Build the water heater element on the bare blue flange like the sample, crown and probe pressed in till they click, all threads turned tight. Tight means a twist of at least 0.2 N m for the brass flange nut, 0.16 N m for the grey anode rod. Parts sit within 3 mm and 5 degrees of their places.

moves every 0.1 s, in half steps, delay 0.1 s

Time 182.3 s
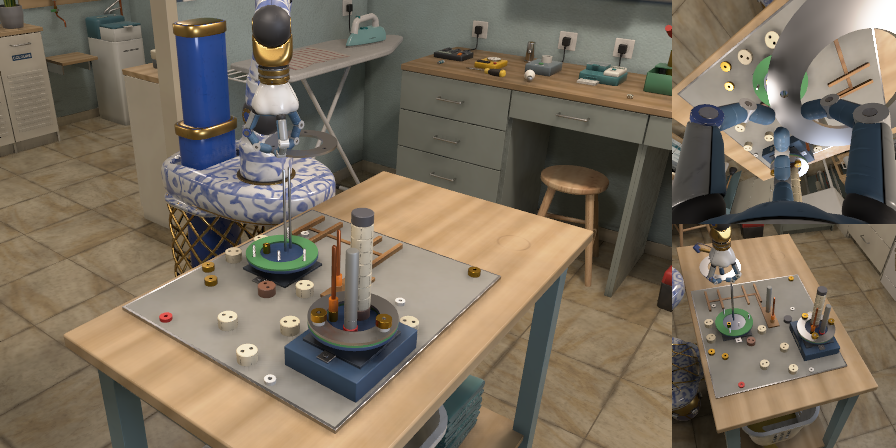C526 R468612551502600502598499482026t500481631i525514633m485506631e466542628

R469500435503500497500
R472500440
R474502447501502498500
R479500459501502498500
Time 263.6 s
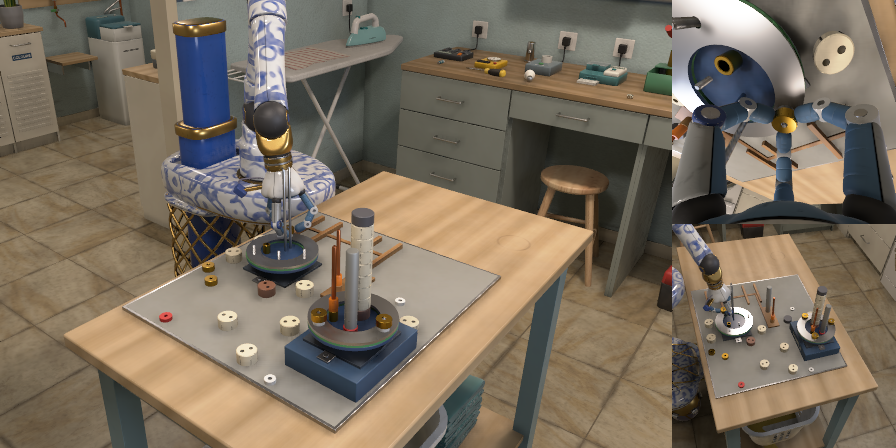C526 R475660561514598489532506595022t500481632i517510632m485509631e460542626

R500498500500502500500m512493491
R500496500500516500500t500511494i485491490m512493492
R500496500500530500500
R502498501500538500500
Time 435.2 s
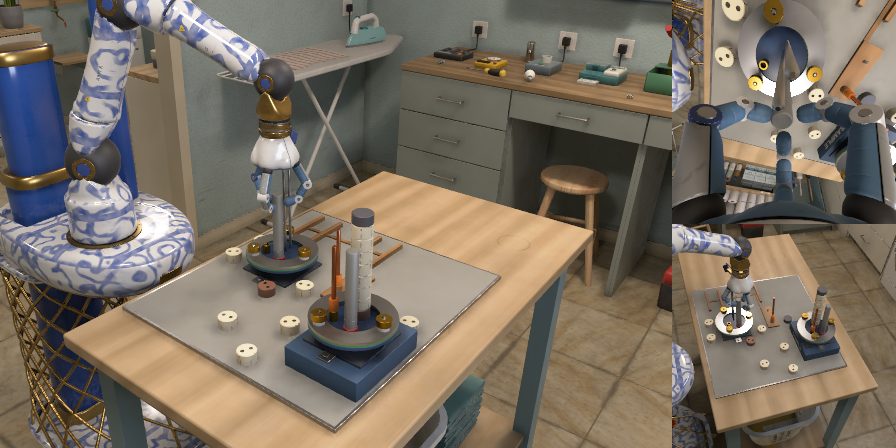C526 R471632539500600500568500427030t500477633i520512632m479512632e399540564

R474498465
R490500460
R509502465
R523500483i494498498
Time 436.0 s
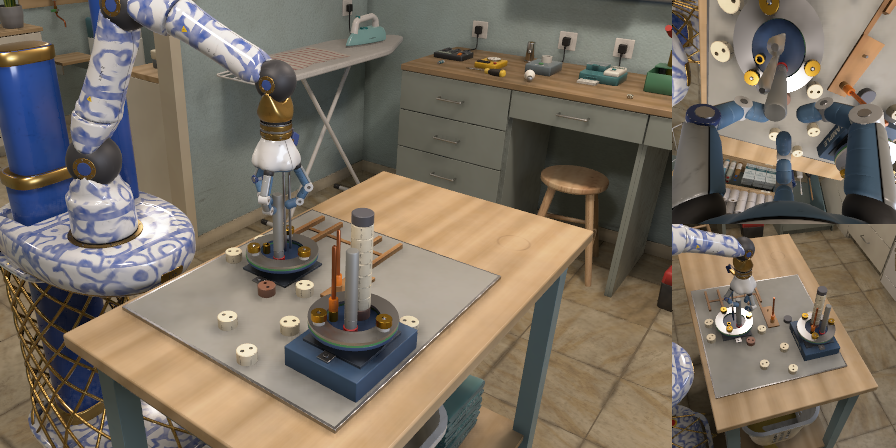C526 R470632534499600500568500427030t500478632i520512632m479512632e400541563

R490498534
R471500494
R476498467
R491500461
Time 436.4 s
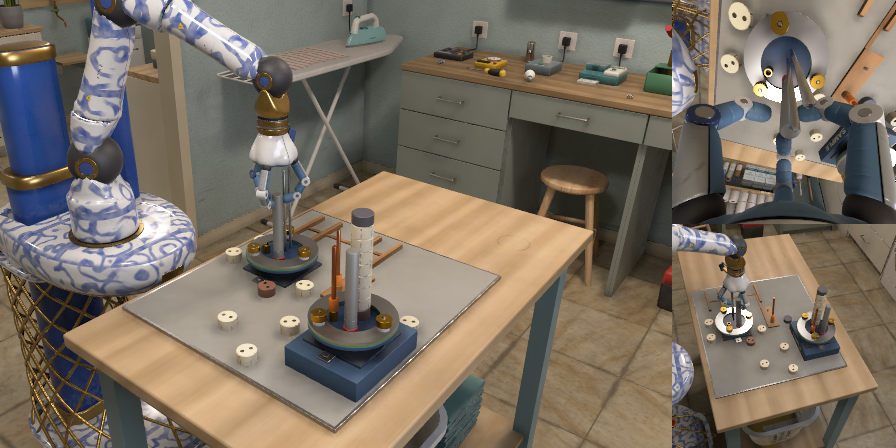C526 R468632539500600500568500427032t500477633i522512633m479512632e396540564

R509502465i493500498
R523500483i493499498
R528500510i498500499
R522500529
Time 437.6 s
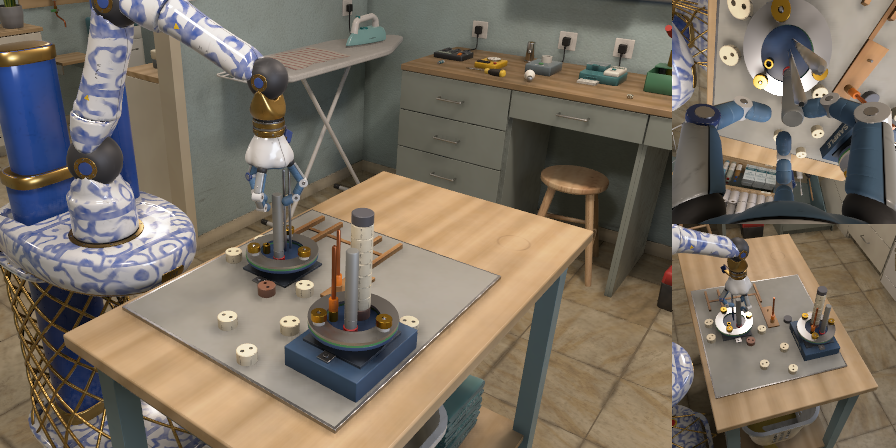C526 R467632535500600500568500427034t500477633i524513634m479512632e397540563

R528500510i498499500
R522498529
R506496534i501500500
R496494539i501500500
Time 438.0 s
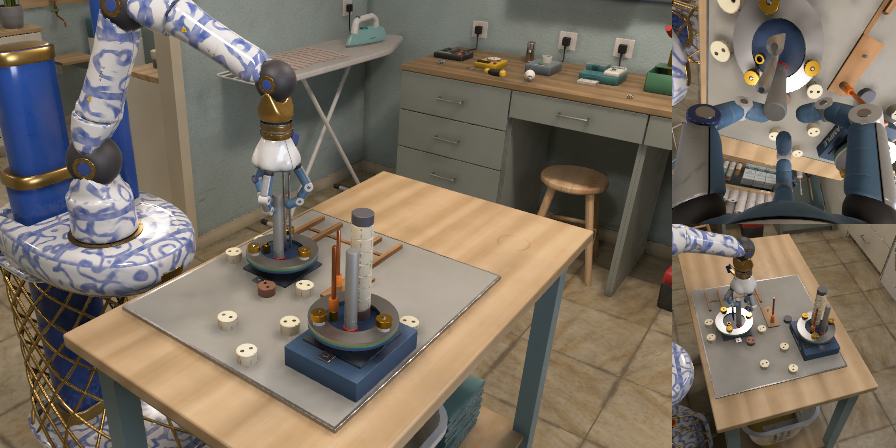C526 R470632534499600500568500427029t500478632i520512633m479512632e400541563

R499492533
Rt500499500
hold
hold
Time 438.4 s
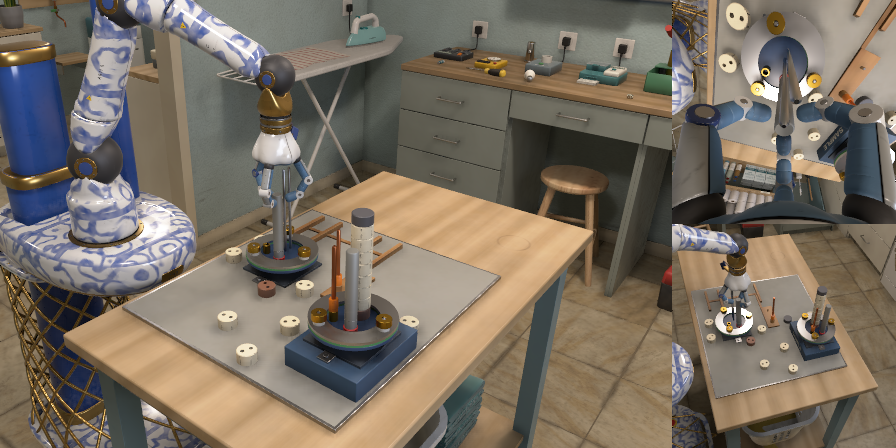C526 R470631539500600500568500427031t500476633i520512632m479512632e398540564

R499500502
hold
R500500500500490500500t500502499i498499499m502499499
R502500501501470498500t500504499i495497498m505497498
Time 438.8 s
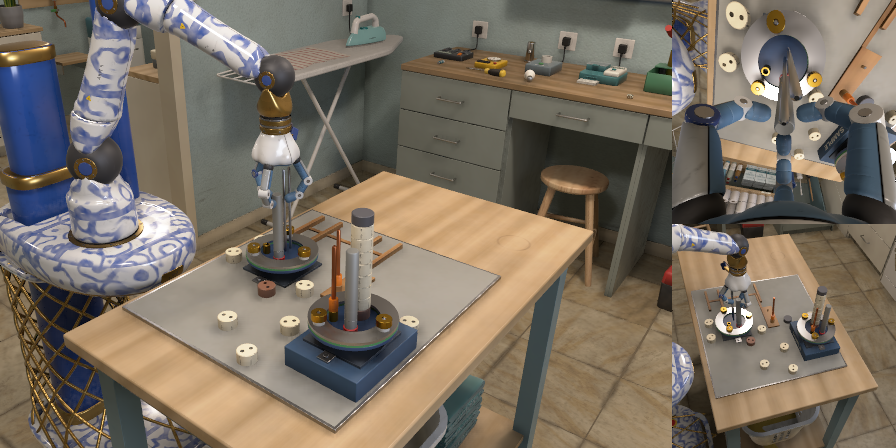C526 R470631539500600500568500427031t500476633i520512632m479512632e398540564

R502500501501454498500t500501499i498499499m501499499
R500500500500442500500t500500501i501501501m499501501
R500500500500440500500
R500500500500448500500t500499501m499501501
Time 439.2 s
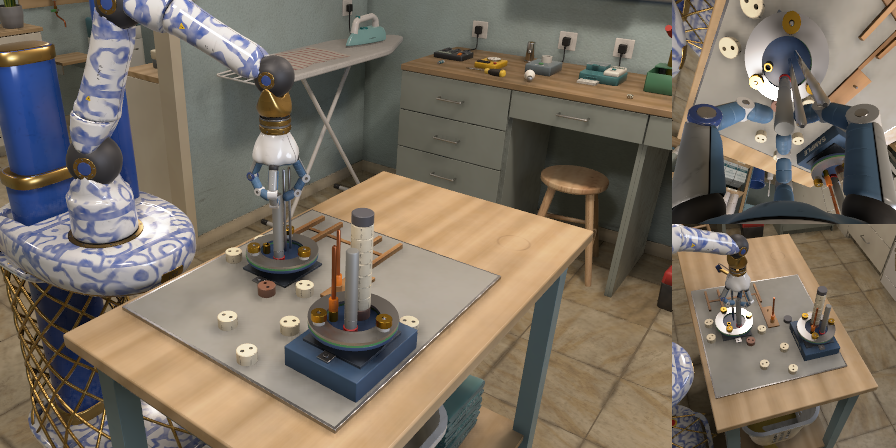C526 R470631539500600500587500451026t500478632i518510631m481510631e398540563

R500500500500466500500
R500500500500484500500
hold
hold
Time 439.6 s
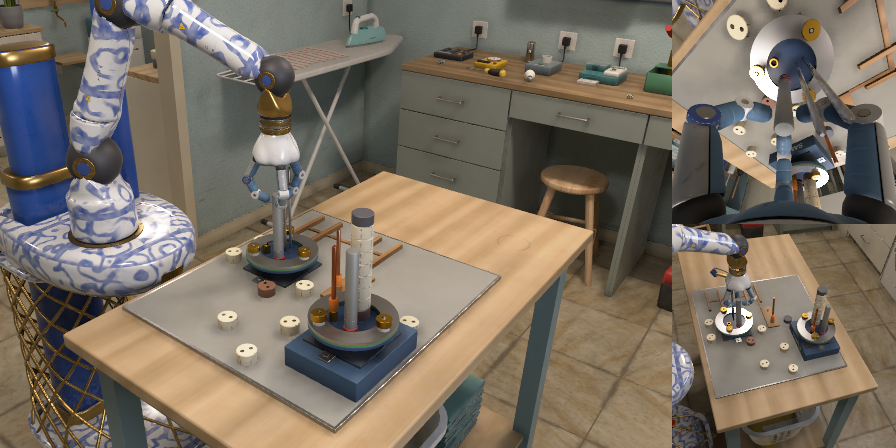C526 R470631539500600500597500477029t500477633i519511633m480511632e398540563

Rt500503500i498499500m502499500
Rt500509500i493496500m507496500
Rt500502499i498499499m502499499
Rt500507496i490494494m509495494
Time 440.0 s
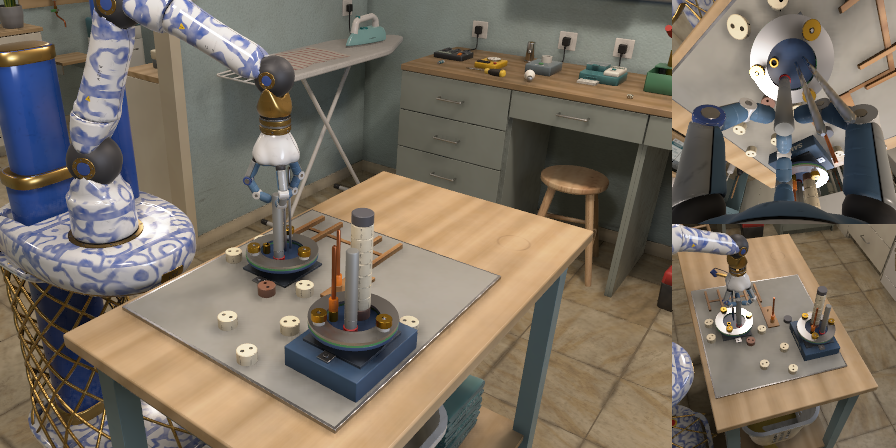C526 R470631539500600500597500477020t500483633i516509633m484509632e398540563

Rt500499500i497498500m503498500
Rt500499500i499500500m500500501
Rt500506496i491495494m508495495
Rt500513491i483490486m517490486
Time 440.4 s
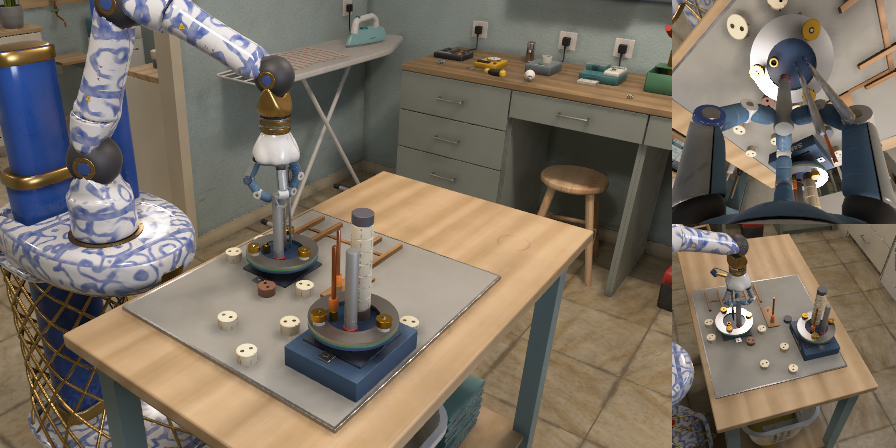C526 R470631539500600500597500477017t500483631i514508632m486508632e398540563

R500500500500502500500t500516489i479488481m521488481
R500498500500518500500m520489483
R500498500500536500500i480489482
R499498502500544500500i479489482
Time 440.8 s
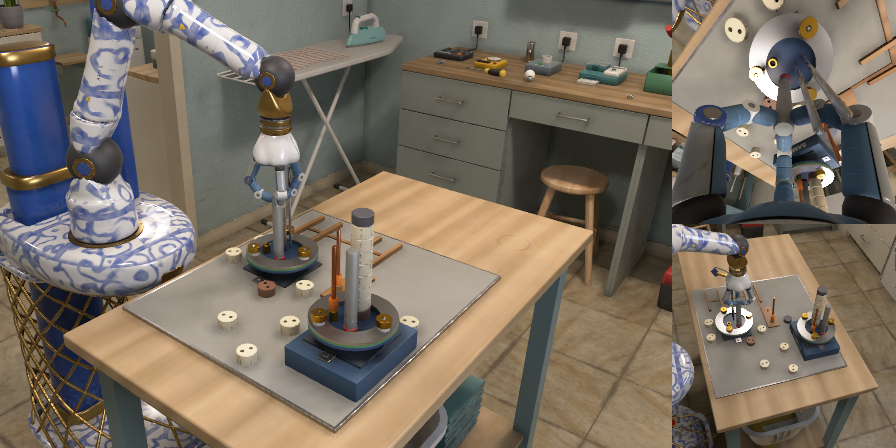C526 R471631539500600500593500464015t500484631i515507631m487508631e398540563

R499498502500544500500
R499498502500544500500m517487483e502500510
R500500503498542499500i476492481m517486483
R500500503498532499500
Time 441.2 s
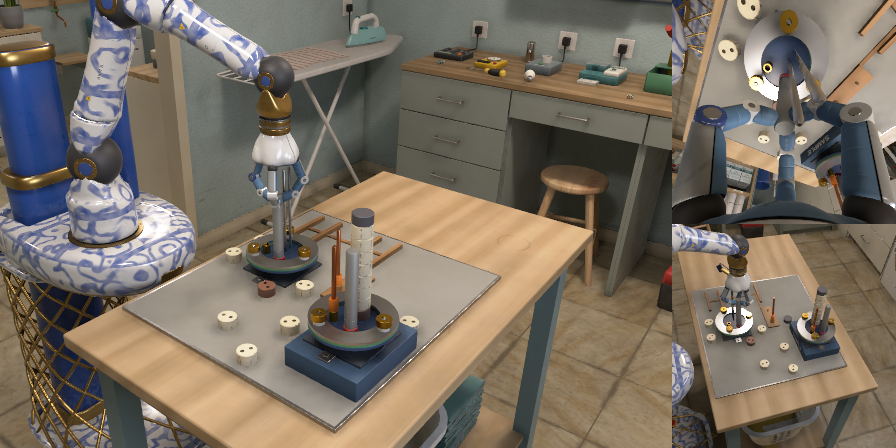C526 R470631539501600500577500436016t500484631i516504631m489511631e398540564

R500498500500522500500m516483483
R502498501502518501500
R502500501500516500500i475495481
R500500500500516500500
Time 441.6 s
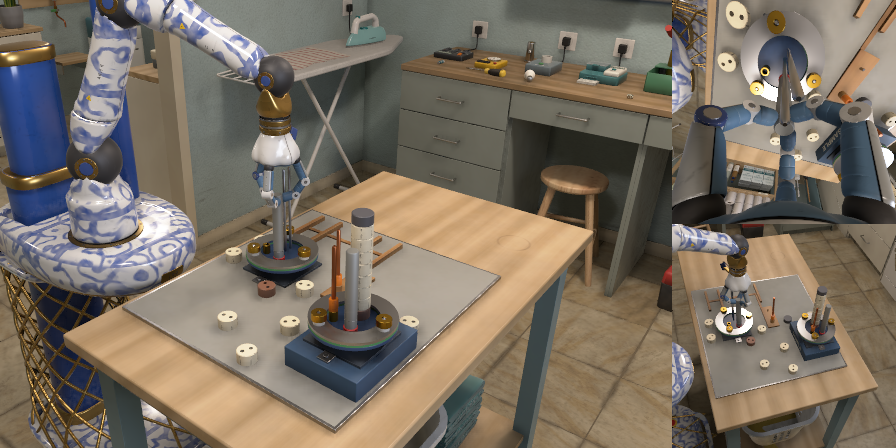C526 R470631539501600500567500426016t500484631i516504631m489512631e398540565

R500500500500516500500i474496481m515481482
R502500501500516500500
R502500501500516500500
R500500500500500500500i474498481
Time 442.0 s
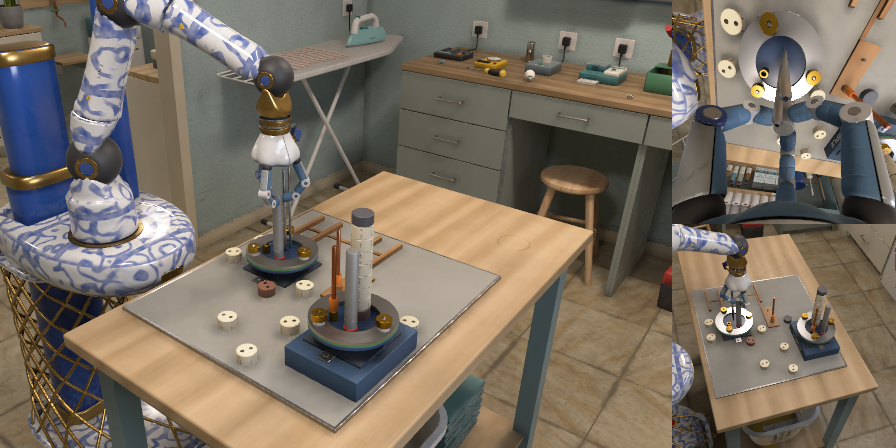C526 R470631539501600500559500419016t500484631i516504631m489512631e398540565

Rm514480482
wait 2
Ri473499481m514479482
Rt500514490i474498481m515480482
Rt500507496i487497492m509492493
R500498500t500499500i500499500m501500500
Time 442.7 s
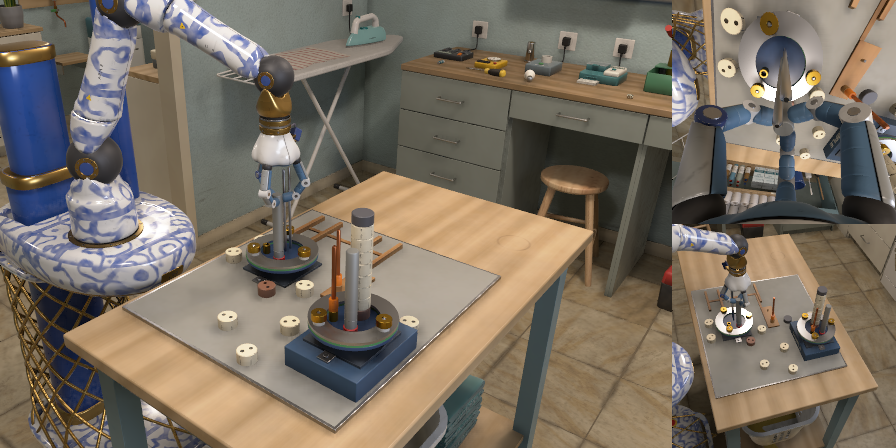C526 R470631539501600500562499421016t500484631i516504631m489511631e398540565

R500496500i501500500m499500500
Rt500498500i501501500m498501500
R503484497
R508466494500502500500
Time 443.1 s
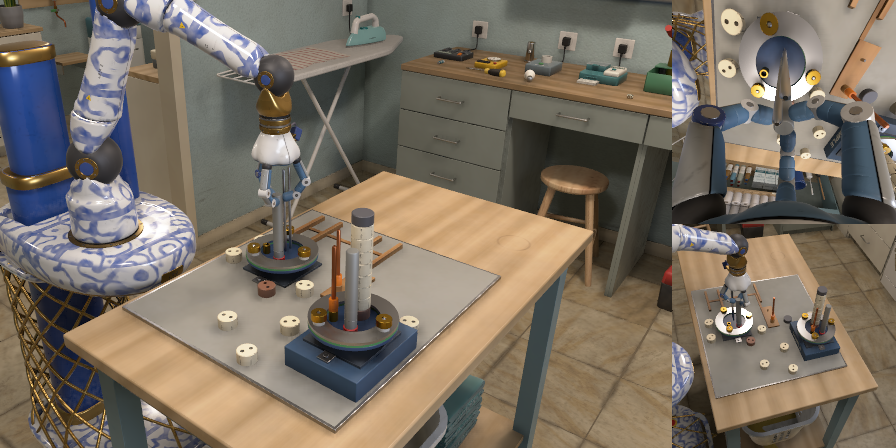C526 R471630539501600500561500421020t500482632i517505632m487512631e398540565

R533468476500506500500
R567486452500510500500t500501499
R594512435502512501500t500501500i500503500m498498500
R606530430500516500500t500500501i500504501m498498501
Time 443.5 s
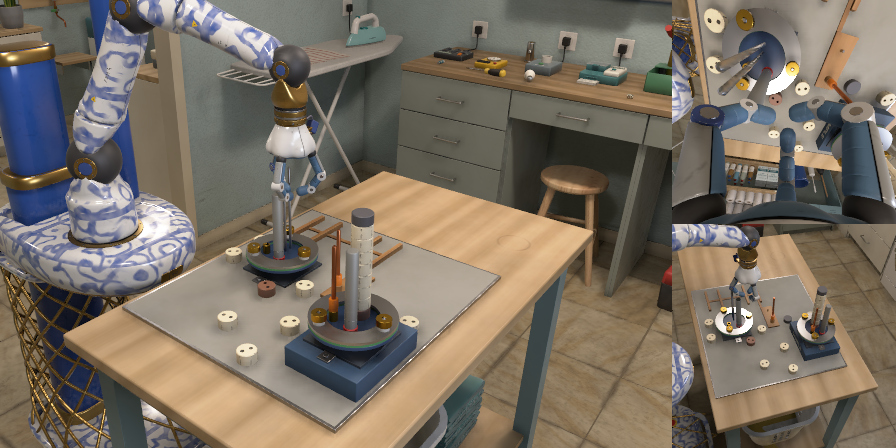C526 R481626532500600500557500418020t500482631i517505632m487512631e405543563

R597536438498516499500t500499501m498498501
R578532451498516499500i500502501m498499501
R551522467498512499500
Ri500501500
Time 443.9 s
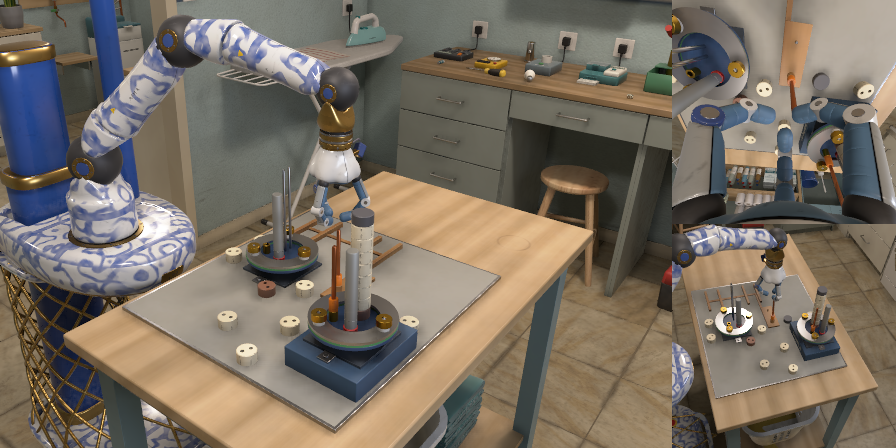C526 R501633519499600500546501411021t500481632i517509633m484510632e429559555

hold
hold
R501504498
R501520498500510500500
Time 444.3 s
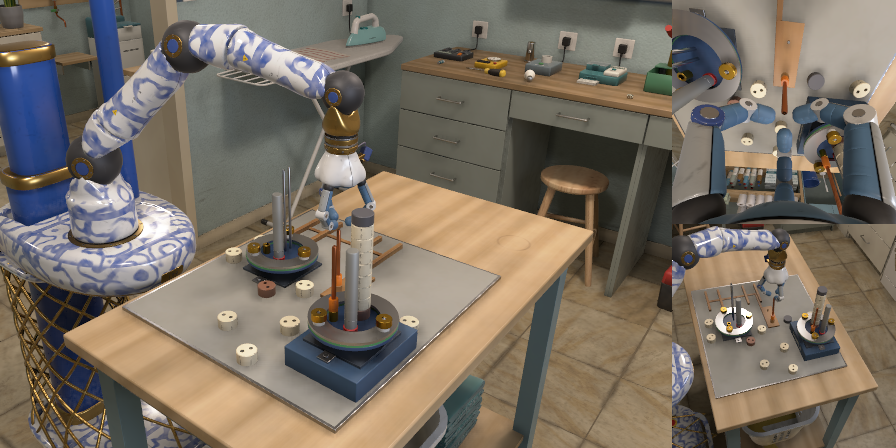C526 R501633519500600500546500411022t500481632i517509632m484510632e429559555

R501536498501518498500
R501536498500514497500
R500528500498506499500
R500516500
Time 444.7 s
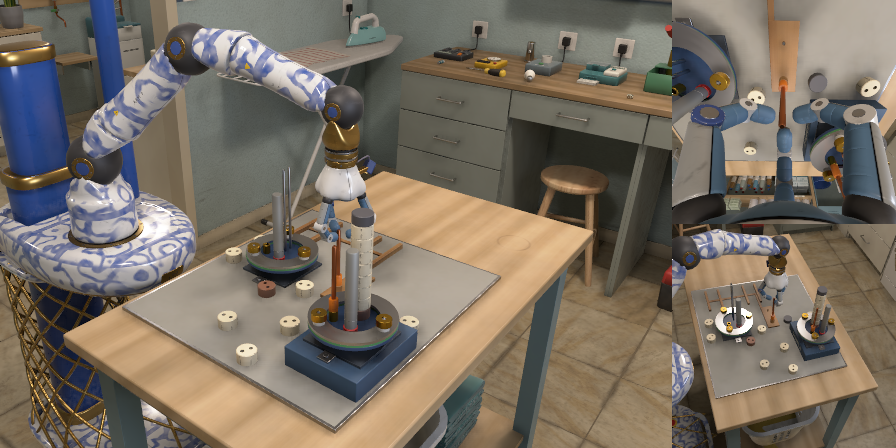C526 R501641519501600500538500407022t500481632i517509632m484510632e430560555

hold
hold
hold
Rt500505500i496498500m504497500
hold
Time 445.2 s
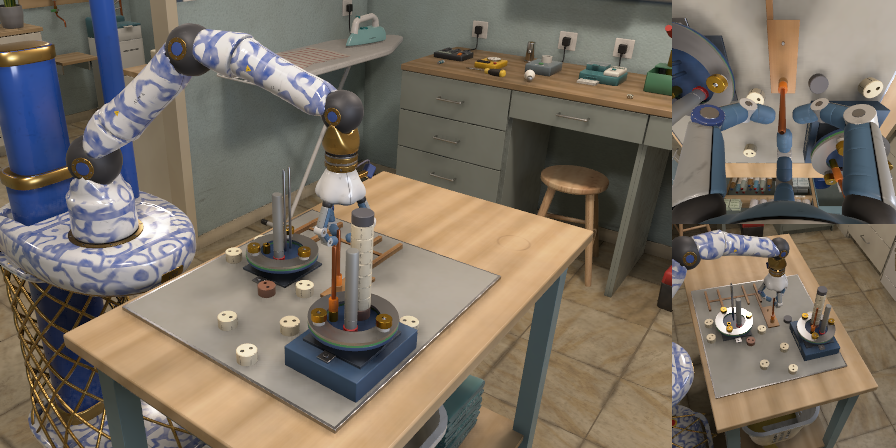C526 R501641519501600500538500407022t500481632i517509632m484510632e430561555

Ri496498500m504497500
Rt500504500i496498500m504497500
Rt500504500i496498500m504498500
Rt500504500i496498500m504498500
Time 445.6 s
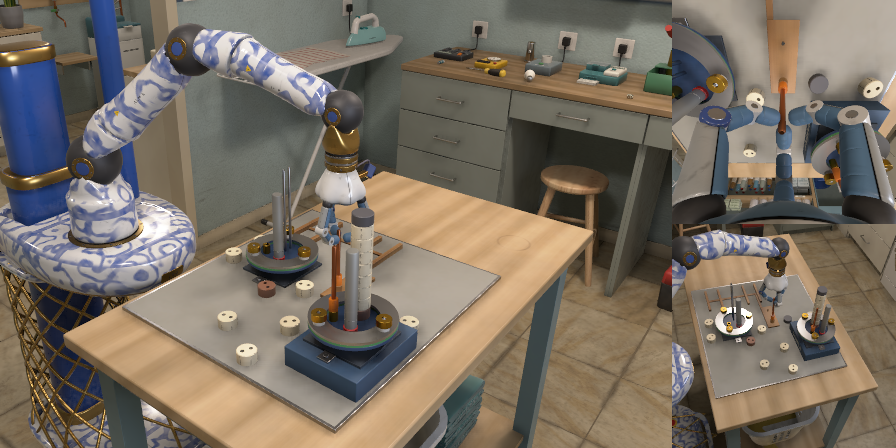C526 R501641519501600500538500407008t500488632i511506633m489506633e430561555

Rt500504500i496497500m504498500
Rt500499500i496497500m499500500
Rt500503498i495497496m505496496
Rt500512490i485491485m516490485
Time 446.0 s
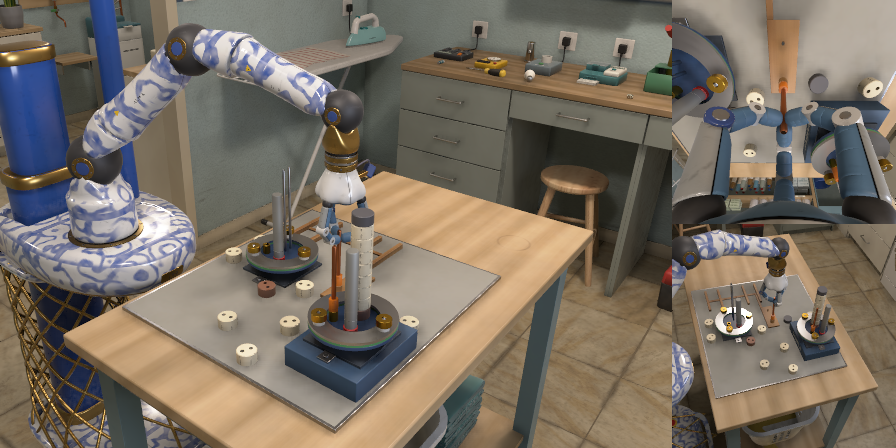C526 R501641519501600500538500407005t500489633i508504633m490505633e430561555

Rt500516487i481490480m521488480
Ri482490483m520489482
Rt500515489
hold
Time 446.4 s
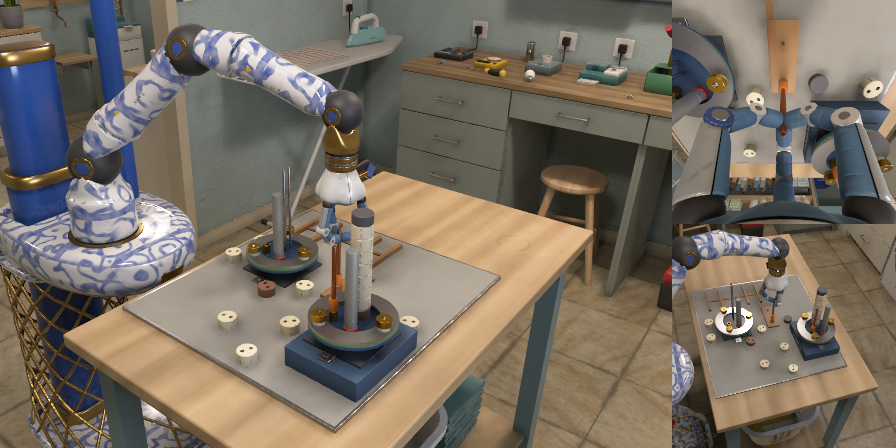C526 R501641519501600500538500407002t500490632i508504632m492505632e430561555

hold
R500474500
R493450502
R468448510
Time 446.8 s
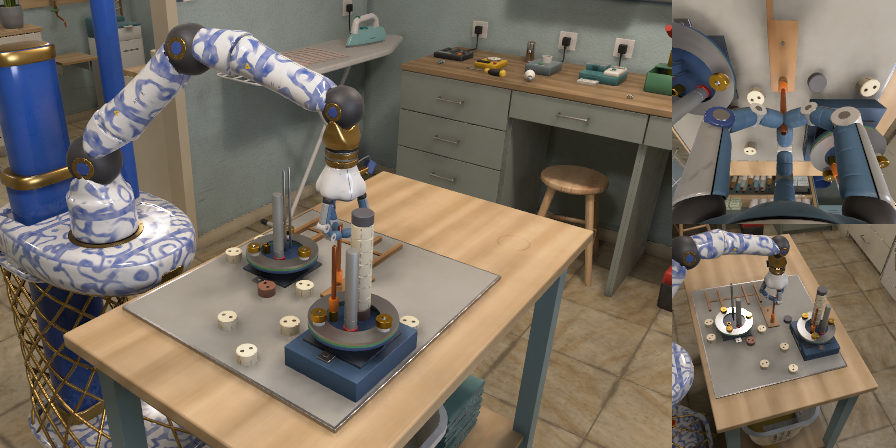C526 R501636519501600500538499407002t500491632i508504632m493506632e429559556

R442456519
R415464530502502501500t500515488i480490481m519487481
R397470536t500517486i478489478m521485477
R392474545t500519483i476488474m523484473
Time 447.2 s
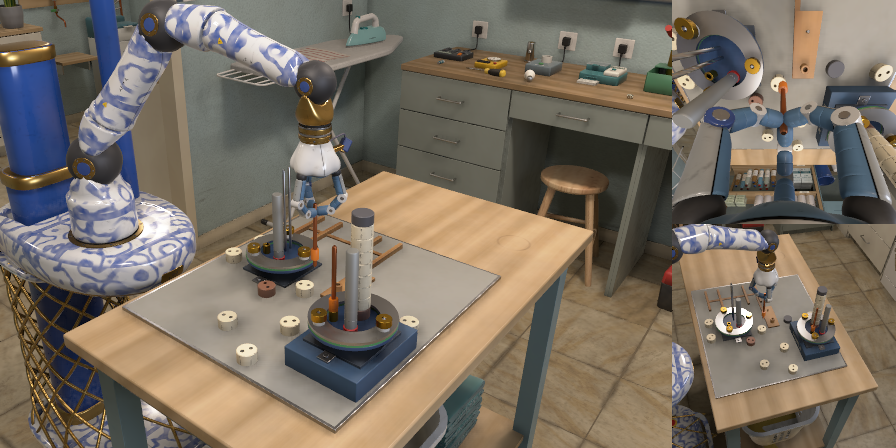C526 R484628525501600500537500407002t500491632i508504632m493505632e413547561

R395476553t500520483i475488473m524484472
R415486564499502502500
R436498572500504503500
R468508572
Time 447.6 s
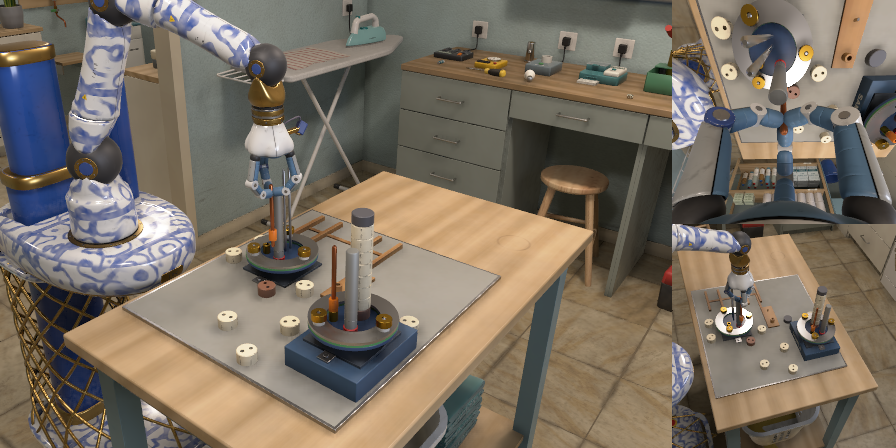C526 R467625536502600499536499407002t500491632i508504632m493506632e395539564

R492514562500502503500
R502512535t500518484i476488475m522484474
R501504511t500515487i479491481m519486480
R499500502t500514489i480492483m517486482
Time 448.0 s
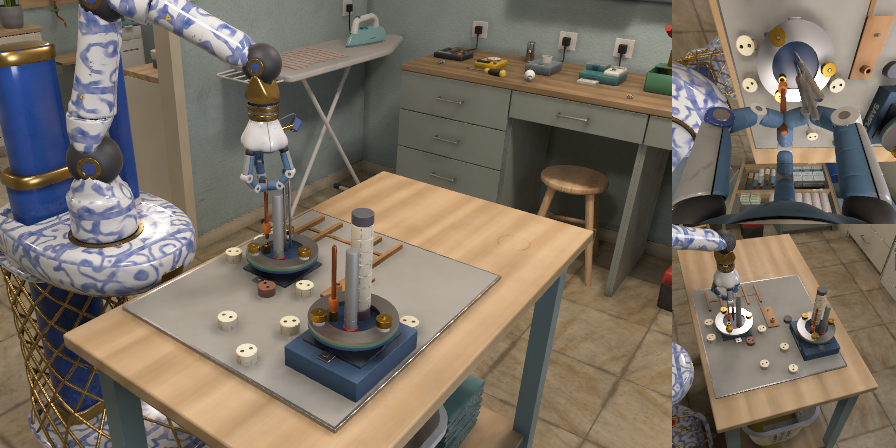C526 R464627547500600499535499406002t500491632i508504632m493506632e390538566

hold
hold
R500504497503502500500
R498508496
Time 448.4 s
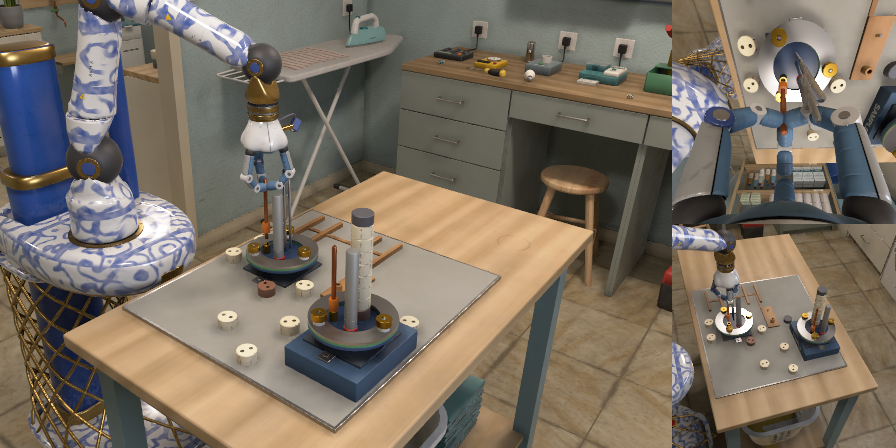C526 R464628547500600500534500406002t500491632i508504632m493505632e390538566

R497508497500502500500
R498506499
R500504500
hold
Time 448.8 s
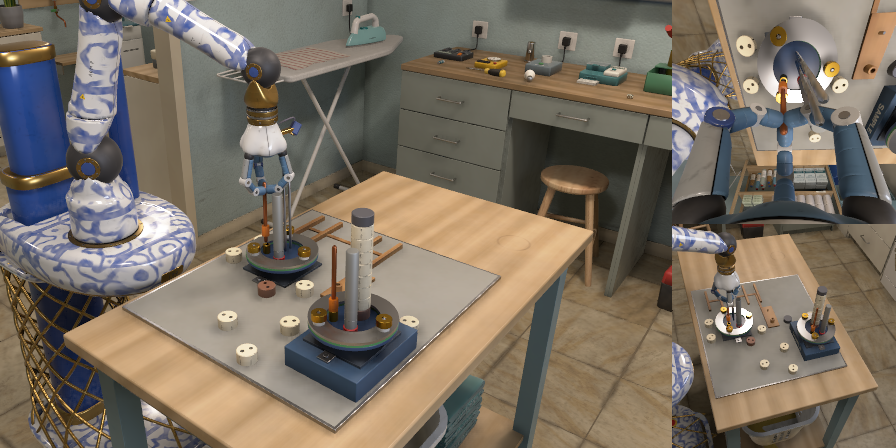C526 R464629546500600500533500406002t500491632i508504632m493505632e390538566

hold
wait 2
R501502498
R500504497
R498506499
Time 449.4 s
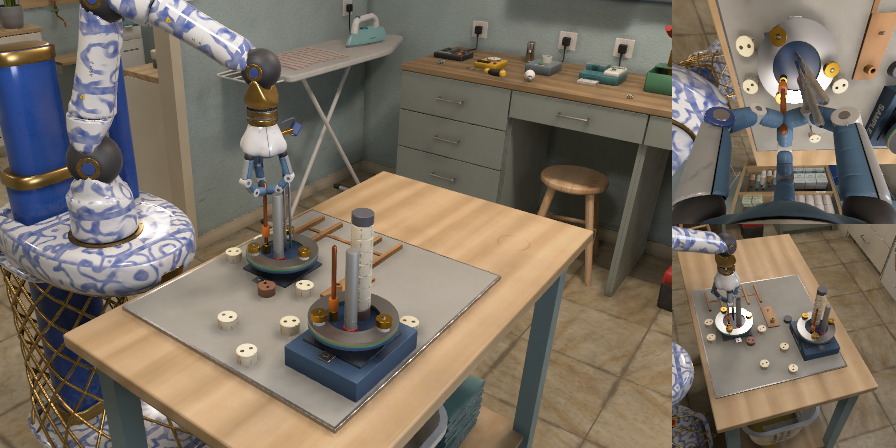C526 R464630546500600500533500406002t500491632i508504632m493505632e390538566

R499506502
R500506500
R500504500t500514488i480493483m517485482
hold
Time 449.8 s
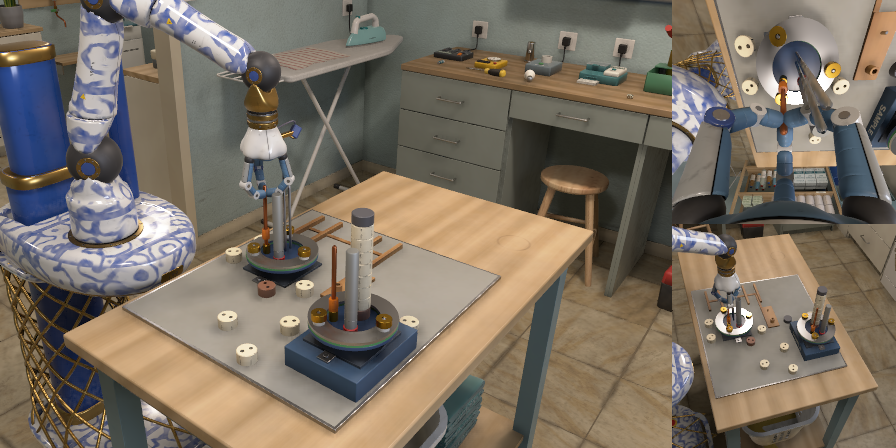C526 R464631546500600500533500406002t500491632i508504632m493505632e391538566

hold
hold
R500502500
R500504500
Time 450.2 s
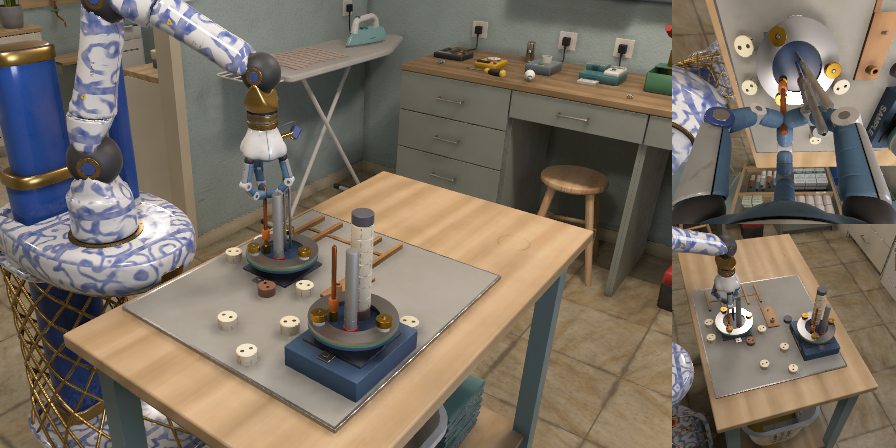C526 R464631546500600500533500406002t500491632i508504632m492505632e391538566

R500506500
R500506500t500516487i479492481m518484480
R500508500t500517485i477491478m520483477
R500510500t500519483i475490474m522482473
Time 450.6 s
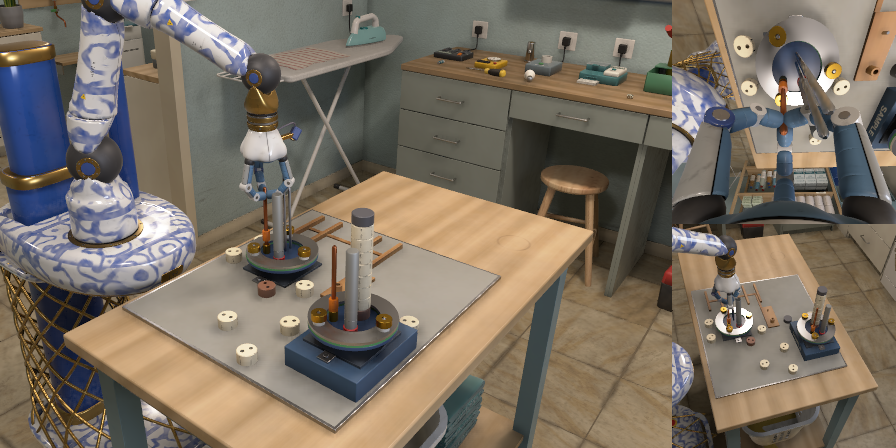C526 R464632546500600500533500406002t500491632i508504632m492505632e391538566

R500512500t500520482i474489473m523481472
R500508500
R500508500
R500512500
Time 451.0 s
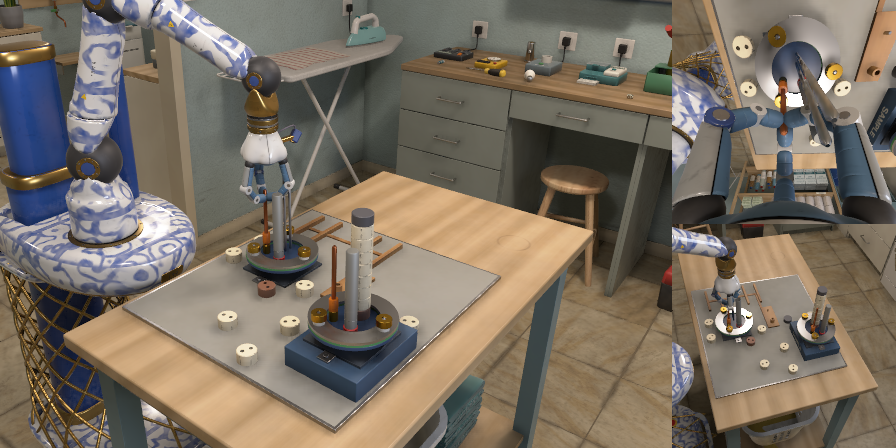C526 R464633546500600500533500406002t500491632i508504632m492505632e392538566

R500512500
R500514500
R500516500
R500518500
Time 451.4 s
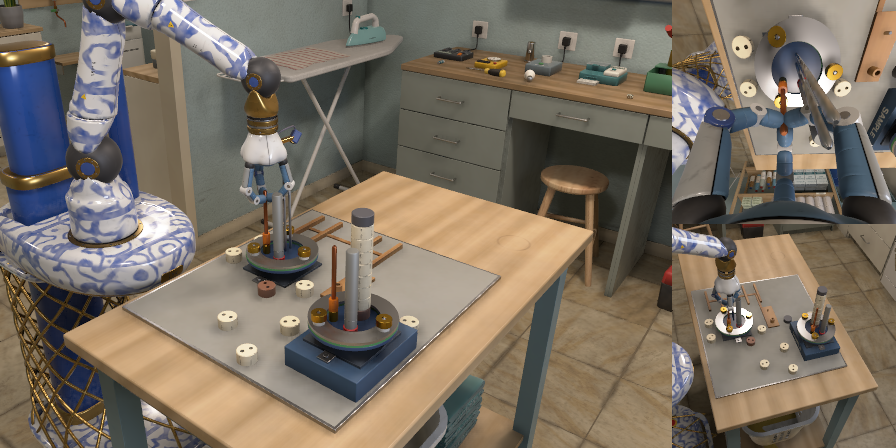C526 R464634546501600500533500406002t500491631i508504632m492506632e392538566

R500520500t500520483i475486473m525485472
R500516500
R500518500
R500522500
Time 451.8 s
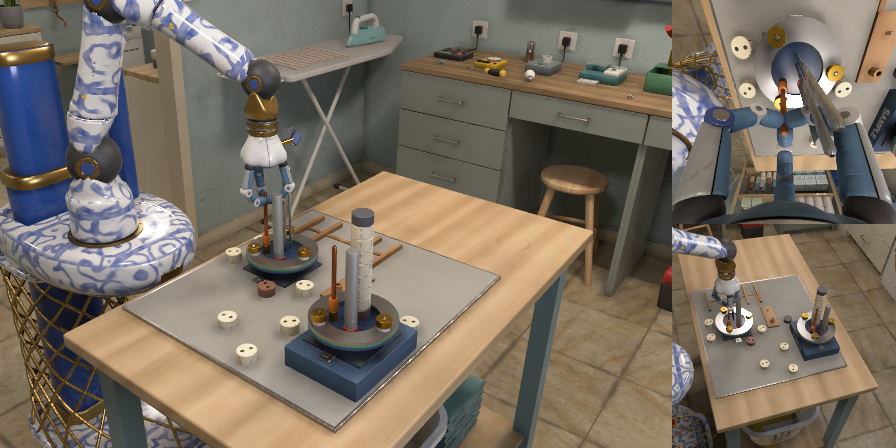C526 R464635546501600500533500406003t500491631i508504631m492506631e392538566

R500524500
R500526500
R500528500
R503500500500500500500
R501500498
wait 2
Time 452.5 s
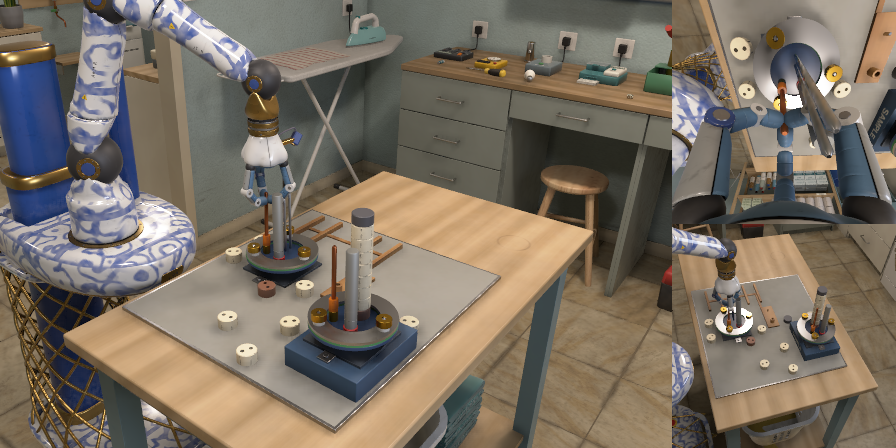C526 R464635546501600500533500406002t500491632i508504632m493506632e392539566

hold
hold
R497502500500498503500
hold
R500502500500500500500
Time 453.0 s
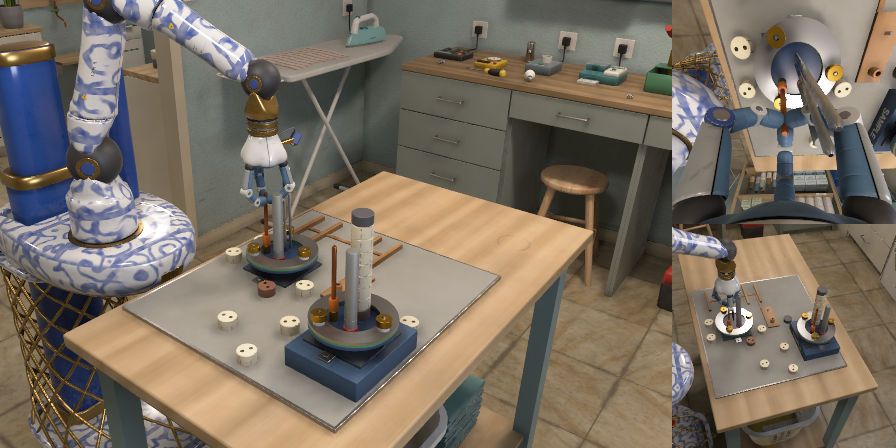C526 R464635546500600500534500406002t500491632i508504632m493506632e392538566

R500500500
hold
Rt500518484i476487474m523485474
Rt500515488i479489480m520487480
Rt500511492i485492487m515490487
Rt500504497i494497496m506496496
Rt500499500i500500501m500501500
R500498500t500499500i501501500m499501500
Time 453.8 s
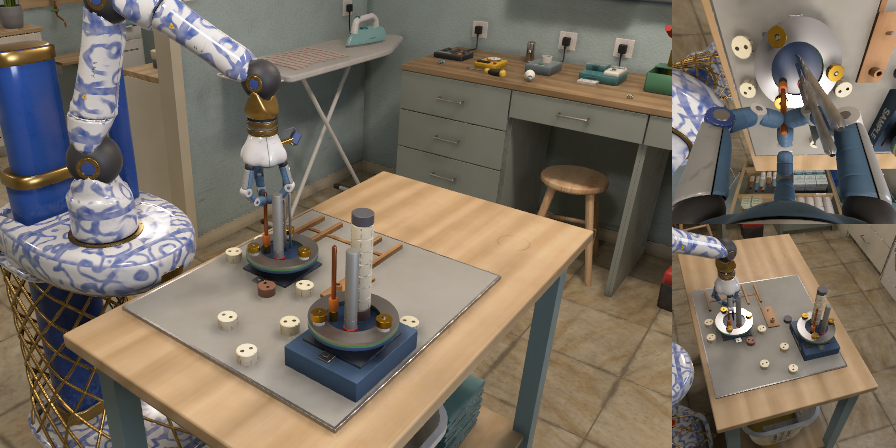C526 R464635546500600500533500406003t500490632i509504632m492506632e392538566

R500494500t500498500i501501500m498501500
R500476497500502500500t500498499i502501499m498501499
R498458493500508500500t500497499i502501499m497501499
R494458474500528500500m498501500
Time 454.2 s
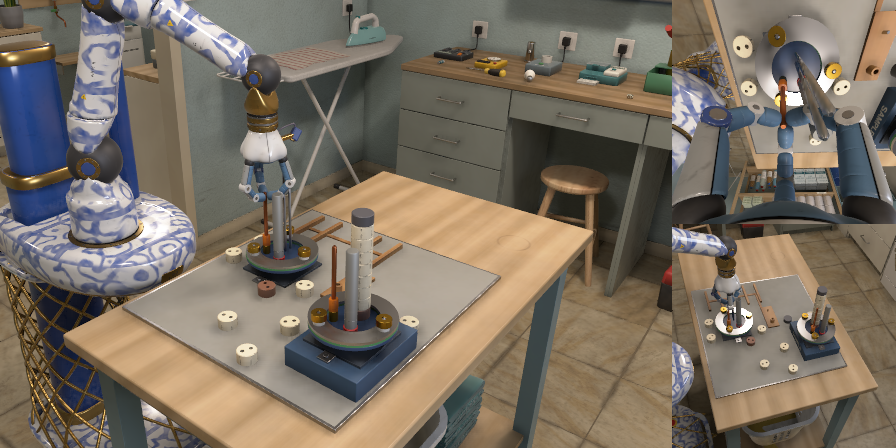C526 R464630546501600500531500405009t500487631i511505632m490508632e390538566

R490470450500552503500t500498500i502501500
R491494430500570503500t500499501i501501501m499500501
R495516420499578502500i501501501m499499501
R502534423499582502500
